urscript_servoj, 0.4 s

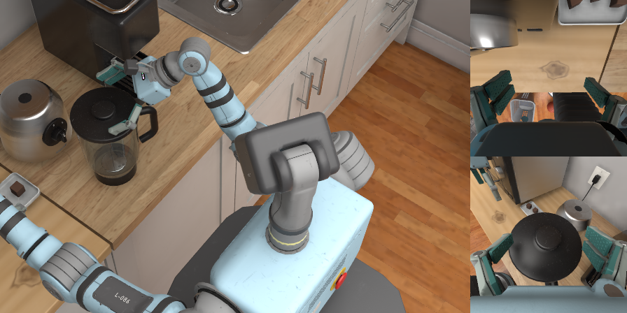R joints 42 10 103 -136 97 -31, 550 -131 1151, 59 56 -58, 75 -65 13, 118. L joints 66 0 45 0 -111 0, 552 212 1034, 0 0 -100, 0 -100 0, 120. Torso joints 430. Camera -227 510 2401, 32 -46 -83, -80 -59 2
servoj([0.7410, 0.1784, 1.8005, -2.3650, 1.6898, -0.5345]) # right
rq_move(4) # right
servoj([1.1523, -0.0001, 0.7894, -0.0007, -1.9420, -0.0005]) # left
rq_move(0) # left
set_torso([0.430])

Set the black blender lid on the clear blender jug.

servoj([0.7675, 0.1929, 1.8181, -2.3467, 1.7239, -0.5054]) # right
rq_move(0) # right
servoj([1.1505, -0.0004, 0.7942, -0.0009, -1.9446, -0.0004]) # left
